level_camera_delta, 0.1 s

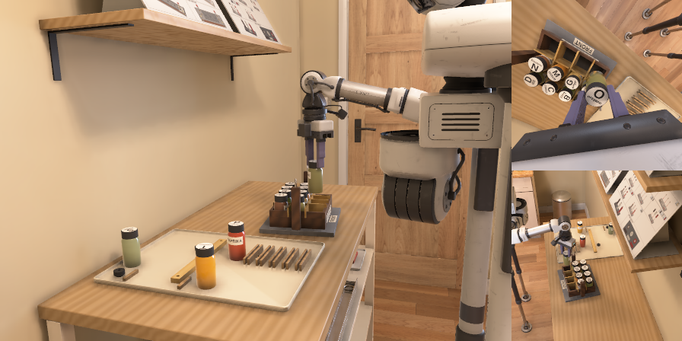R 162 218 1213, 0 100 0, 48 -1 -88, 38. Base. Camera 422, -1 19 98, 100 4 0

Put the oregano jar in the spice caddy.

R499509501500500500463 B500500500
